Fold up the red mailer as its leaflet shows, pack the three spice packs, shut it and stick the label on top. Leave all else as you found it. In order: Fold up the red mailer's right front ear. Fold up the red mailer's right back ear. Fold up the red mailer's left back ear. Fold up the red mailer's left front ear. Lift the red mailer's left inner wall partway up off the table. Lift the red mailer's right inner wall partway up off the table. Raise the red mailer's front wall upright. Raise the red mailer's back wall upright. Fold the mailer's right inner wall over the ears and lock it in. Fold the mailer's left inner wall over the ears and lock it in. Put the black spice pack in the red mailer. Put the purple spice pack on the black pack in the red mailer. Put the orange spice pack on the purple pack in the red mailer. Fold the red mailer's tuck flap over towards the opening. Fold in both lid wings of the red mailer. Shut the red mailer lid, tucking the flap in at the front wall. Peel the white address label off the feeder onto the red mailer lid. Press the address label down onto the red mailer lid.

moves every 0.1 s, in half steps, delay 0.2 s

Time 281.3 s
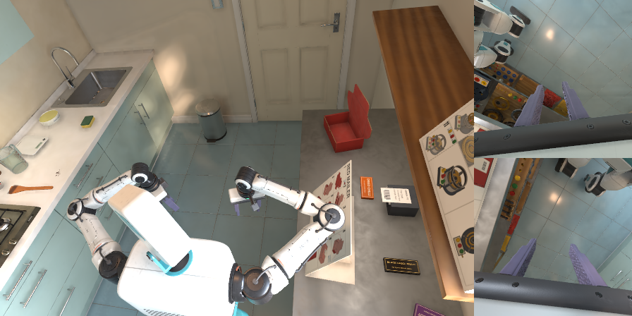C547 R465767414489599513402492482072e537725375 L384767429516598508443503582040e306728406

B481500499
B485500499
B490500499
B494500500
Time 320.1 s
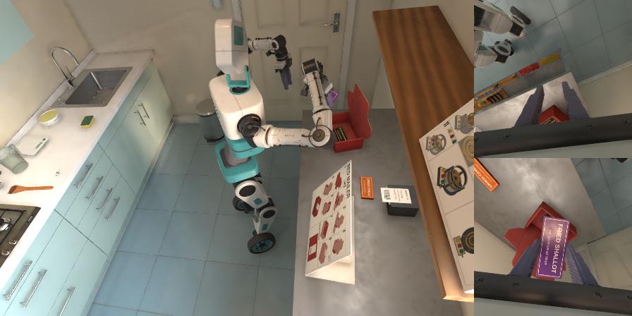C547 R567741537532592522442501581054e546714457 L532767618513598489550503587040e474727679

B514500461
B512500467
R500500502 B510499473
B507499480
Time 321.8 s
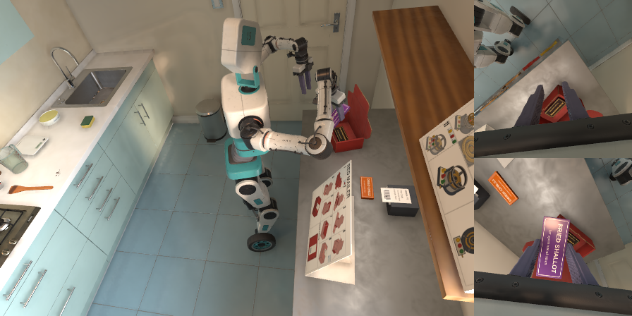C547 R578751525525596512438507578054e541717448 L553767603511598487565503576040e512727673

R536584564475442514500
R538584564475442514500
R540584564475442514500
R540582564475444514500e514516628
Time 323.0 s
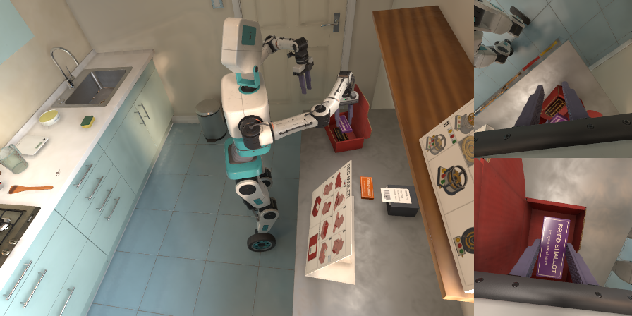C547 R595795555502598479400500491054e553731506 L553767603511598487565503576040e512727673

hold
R500498502
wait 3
R500544500
R500588500
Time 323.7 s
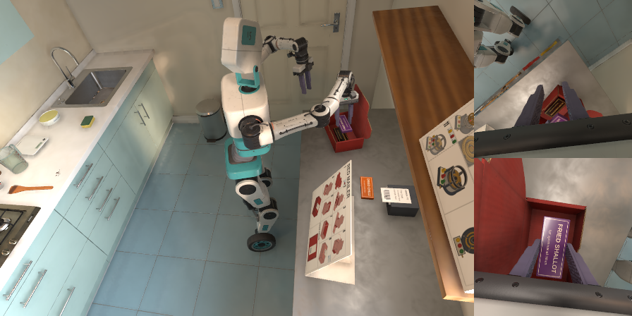C547 R595795555502598479400500491054e553730507 L553767603511598486565503576040e512727673

R500588500
R500566500
R500542500
R502522500500500498518
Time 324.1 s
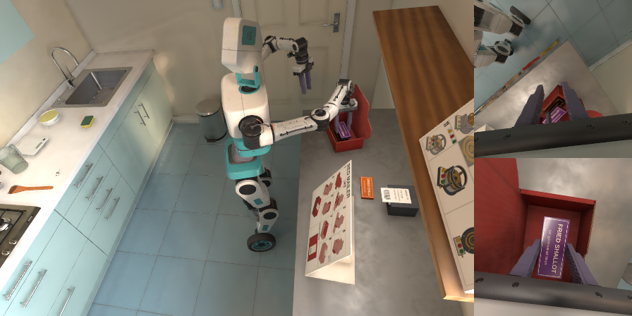C547 R595809555501598479400500492054e553738507 L553767603511598486565503576040e512727673

R500508500
hold
hold
hold
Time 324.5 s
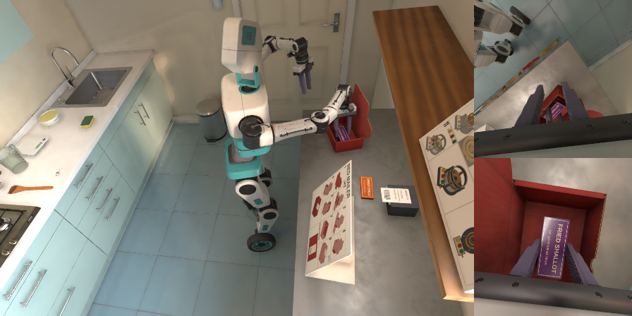C547 R595815556502598479400500491054e552741507 L553767603511598486565503576040e512727673

hold
hold
hold
R500490500
R500440500e505464494
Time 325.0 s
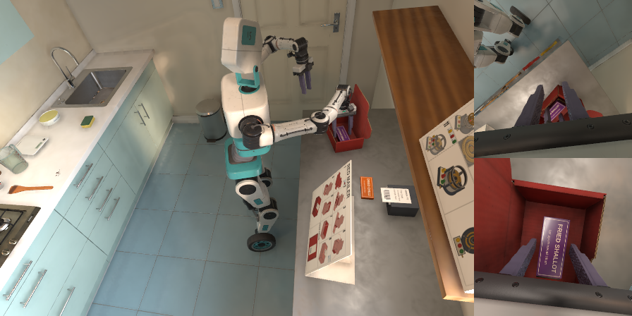C547 R595815555502598479400500492072e552741507 L553767603511598486565503576040e512727673

R501390494e507436487
R498388464500504500500
R493414427498506502508
R491454391498510502500
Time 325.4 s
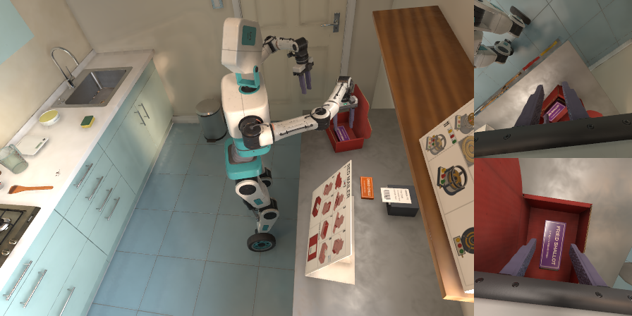C547 R595799554503598479400501492072e553734506 L553767603511598486565503576040e512728673

R489486368498512502500
R488500360496512502500e488482376
R488502360496514502500e477476383
R488502360496514504500e468486390
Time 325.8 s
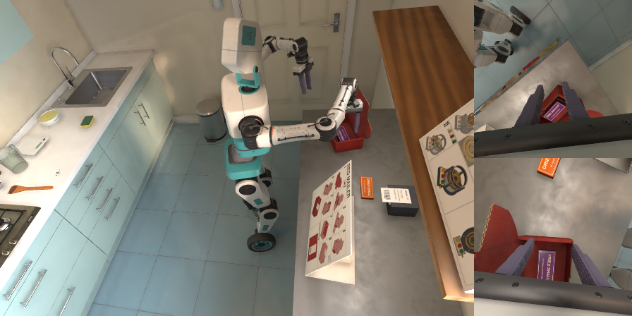C547 R593790529501598478400501499080e555729483 L553767603511598486565503576040e512728673

R488502360496512504500
R488500360496512502500
R495502365496514502500
R527518390496514502500
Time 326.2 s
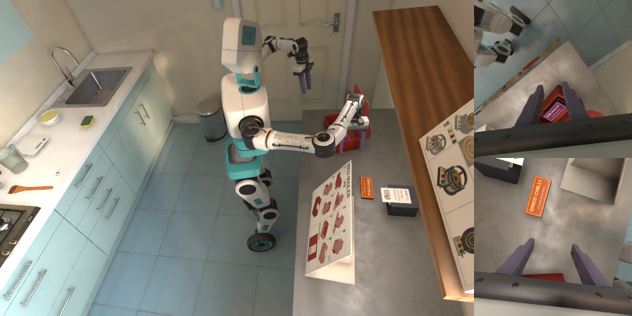C547 R591790498498597475400500509080e548725458 L553767603511598486565503576040e511728673

R560534421496512502500
R574540461496510500500
R571536491496506500500e533512555
R544522504e524504543
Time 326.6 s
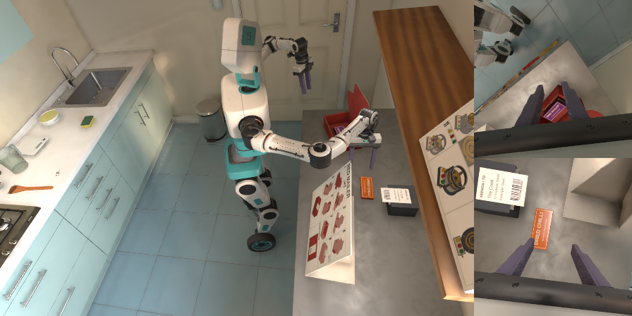C547 R599795476494596474402499519080e543728447 L553767603511598486565503576040e511727673

R516506506
hold
R502502502500500498500
R502508500
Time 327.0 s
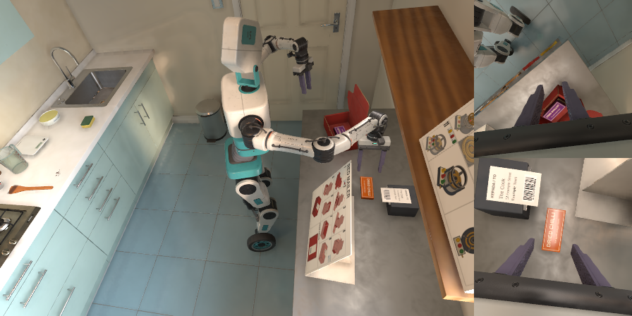C547 R607799476494596473402500521080e547730455 L553767603511598487565503576040e511727673

R499544492
R498580484
R498584482
R496568483
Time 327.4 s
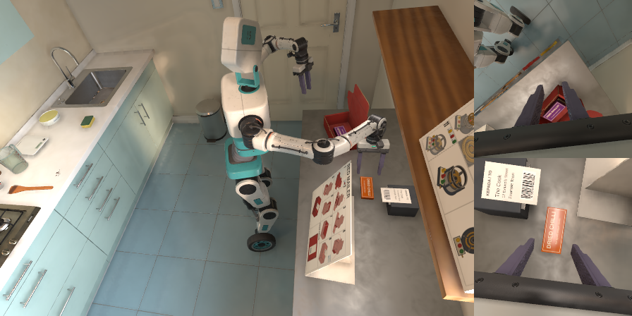C547 R607806475494596473402500521080e547732454 L553767603511598486565503576040e511727673

R497544488
R499522494500500500471
R500508498
R500502500
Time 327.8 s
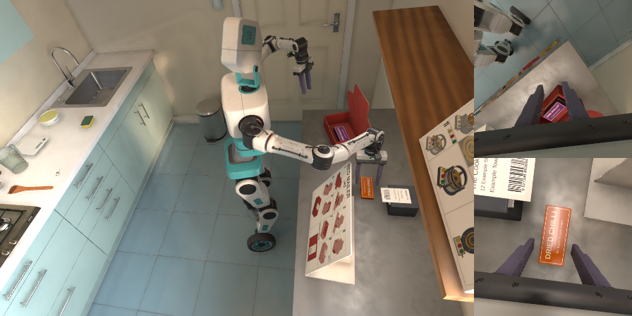C547 R606819472494596473402500521080e546739453 L553767603511598486565503576040e511727673

R500500500
hold
hold
R500496500
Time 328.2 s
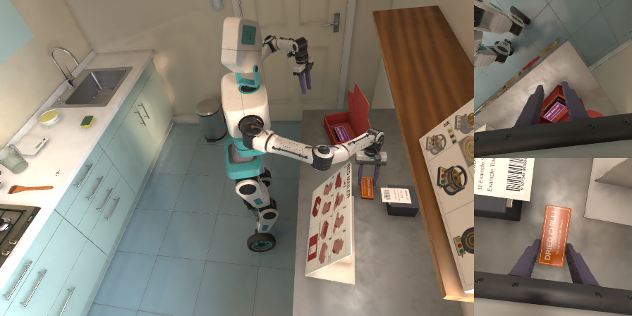C547 R606819472494596473402500521054e546740453 L553767603511598486565503576040e511727673

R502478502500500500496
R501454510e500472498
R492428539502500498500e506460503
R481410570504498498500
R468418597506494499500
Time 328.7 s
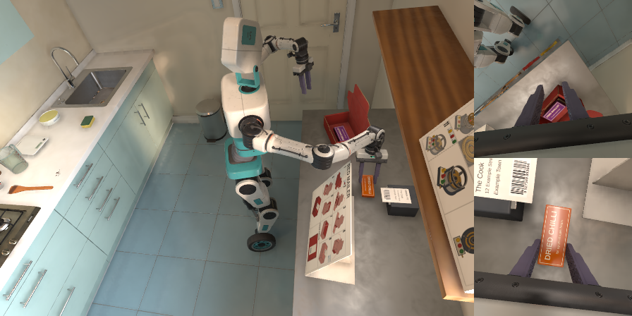C547 R606814473494596473402500521054e546737453 L553767603511598487565503576040e512728673

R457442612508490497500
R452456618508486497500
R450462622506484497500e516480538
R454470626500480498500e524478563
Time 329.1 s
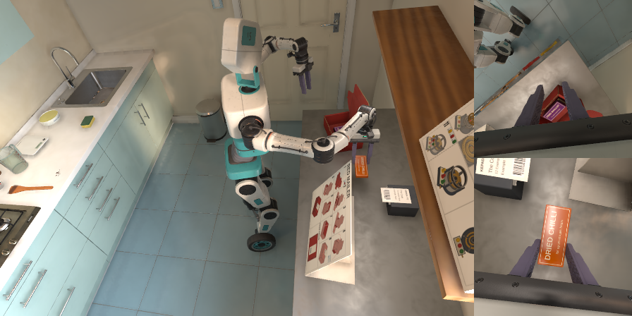C547 R599797493498597477401502517054e547730455 L553767603511598486565503576040e512728673

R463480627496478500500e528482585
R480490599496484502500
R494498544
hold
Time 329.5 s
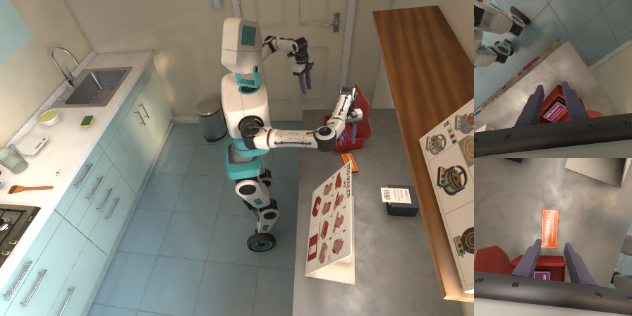C547 R589790520504597478400504502050e552725469 L553767603511598487565503576040e512728673

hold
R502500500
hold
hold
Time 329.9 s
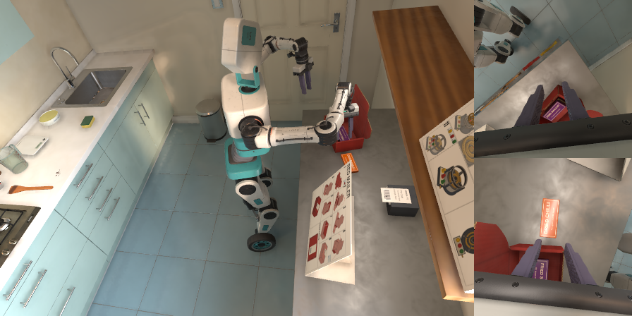C547 R588790526504597477400504499050e553725474 L553767603511598487565503576040e512728673

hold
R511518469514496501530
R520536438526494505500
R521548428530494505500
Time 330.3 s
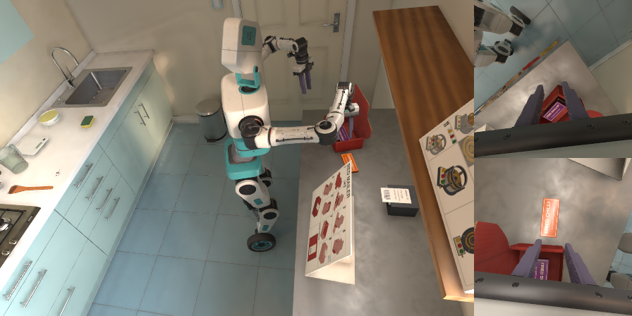C547 R589790526504597477400503499050e553725474 L553767603511598486565503576040e512728673

R518556437526494505500
R513568451516496504500
R507580465
R504580480502500500500e493532491
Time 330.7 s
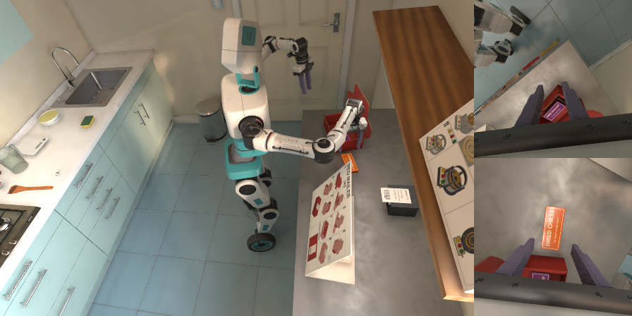C547 R593800512501600497400500495080e547733454 L553767603511598486565503576040e512728673

R503570494e498522500
R500548500
R500524502
R500508500
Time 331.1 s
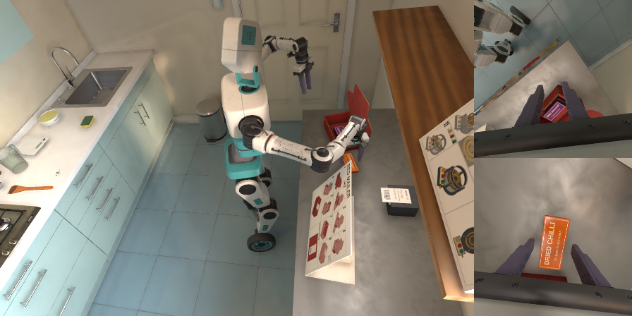C547 R594817507500600501400500494080e545740451 L553767603511598487565503576040e512728673

hold
hold
R500500500500500500471
hold
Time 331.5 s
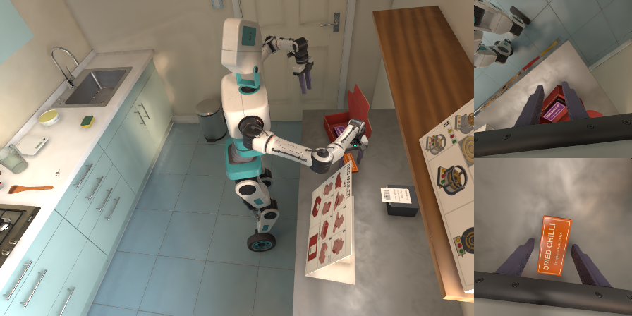C547 R594820507500600500400500494080e545742452 L553767603511598486565503576040e512728673

hold
hold
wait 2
R500496500
R500478500500500500496
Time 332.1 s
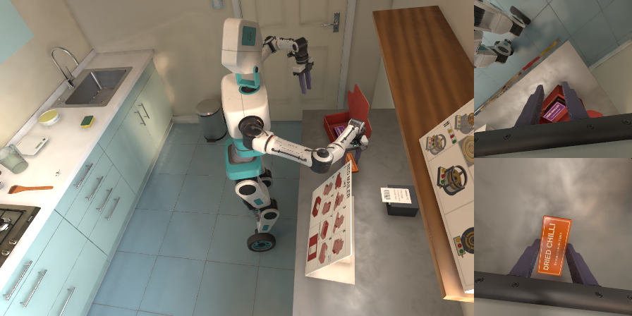C547 R594820507500600500400500494054e545742451 L553767603511598486565503576040e512728673

R500454500
R500424504
R499402510
R500402524
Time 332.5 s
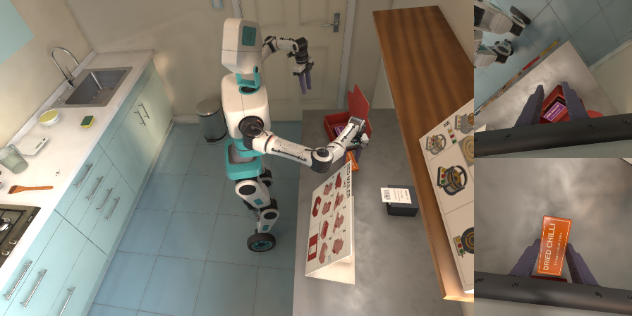C547 R594815507500600500400500494054e545740451 L553767603511598486565503576040e512728673

R502416544
R505446573e528468559
R504476599500498500500e533478578
R505494609
